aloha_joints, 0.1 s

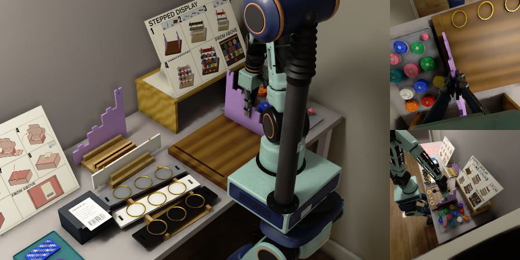R joints 28 16 -10 130 8 32 -44, 327 -213 105, 4 0 -100, 0 100 0, 5. Torso joints 345. Base. Camera -635 1023 1206, 56 -56 -61, -71 -70 -1
[0.485, 0.285, -0.171, 2.268, 0.132, 0.563, -0.764, 0.04, 0.345, 0.000, 0.000, 0.000]

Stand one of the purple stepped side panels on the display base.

[0.481, 0.309, -0.171, 2.257, 0.129, 0.567, -0.756, 0.00, 0.344, 0.000, 0.000, 0.000]
